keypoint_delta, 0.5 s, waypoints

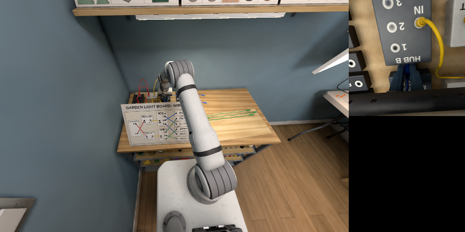R -73 719 697, 0 100 -1, -100 0 -3, 11. Base. Camera 772, 0 80 59, 100 0 0

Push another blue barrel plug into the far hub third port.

R502480498487501510509500507 B500500500
